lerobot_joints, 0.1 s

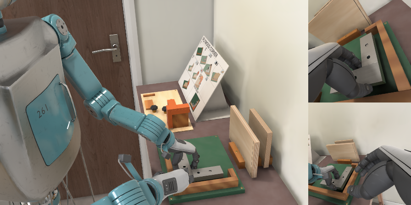R joints 26 35 -31 102 78 -49 26, 456 -74 208, -23 79 -57, 96 29 0, 34, tips 15 22 125, 21 71 125, 4 71 125. L joints 22 9 -40 90 -15 -88 77, 475 137 41, 2 -6 -100, -79 -62 3, 38, tips 15 -20 124, 21 -70 125, 4 -77 125. Torso joints 403. Base. Camera 573 -736 816, -18 85 -50, 98 17 -8
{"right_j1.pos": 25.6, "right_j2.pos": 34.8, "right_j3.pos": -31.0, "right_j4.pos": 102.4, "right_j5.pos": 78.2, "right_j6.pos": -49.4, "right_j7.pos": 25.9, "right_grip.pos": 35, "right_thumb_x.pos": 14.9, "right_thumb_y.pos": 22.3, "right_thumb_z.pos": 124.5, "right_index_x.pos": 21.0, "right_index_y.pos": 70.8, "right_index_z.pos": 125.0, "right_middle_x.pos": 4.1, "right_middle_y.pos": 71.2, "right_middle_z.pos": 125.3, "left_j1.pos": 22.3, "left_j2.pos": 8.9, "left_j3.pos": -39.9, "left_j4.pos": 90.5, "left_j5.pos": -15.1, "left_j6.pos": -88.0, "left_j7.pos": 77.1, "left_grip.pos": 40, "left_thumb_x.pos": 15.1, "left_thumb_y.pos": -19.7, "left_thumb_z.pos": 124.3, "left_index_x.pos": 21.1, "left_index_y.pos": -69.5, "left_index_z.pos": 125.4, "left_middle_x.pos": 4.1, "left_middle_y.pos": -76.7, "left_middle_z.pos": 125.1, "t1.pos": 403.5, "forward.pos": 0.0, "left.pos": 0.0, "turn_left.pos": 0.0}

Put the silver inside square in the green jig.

{"right_j1.pos": 25.5, "right_j2.pos": 34.8, "right_j3.pos": -31.0, "right_j4.pos": 102.5, "right_j5.pos": 78.2, "right_j6.pos": -49.4, "right_j7.pos": 25.9, "right_grip.pos": 35, "right_thumb_x.pos": 15.4, "right_thumb_y.pos": 22.0, "right_thumb_z.pos": 123.8, "right_index_x.pos": 21.1, "right_index_y.pos": 71.1, "right_index_z.pos": 125.0, "right_middle_x.pos": 4.2, "right_middle_y.pos": 71.3, "right_middle_z.pos": 126.0, "left_j1.pos": 22.1, "left_j2.pos": 8.9, "left_j3.pos": -40.0, "left_j4.pos": 90.0, "left_j5.pos": -15.6, "left_j6.pos": -87.2, "left_j7.pos": 77.4, "left_grip.pos": 25, "left_thumb_x.pos": 16.7, "left_thumb_y.pos": -49.9, "left_thumb_z.pos": 115.3, "left_index_x.pos": 20.4, "left_index_y.pos": -48.0, "left_index_z.pos": 117.7, "left_middle_x.pos": 4.2, "left_middle_y.pos": -66.1, "left_middle_z.pos": 122.3, "t1.pos": 403.6, "forward.pos": -0.1, "left.pos": 0.2, "turn_left.pos": 0.0}
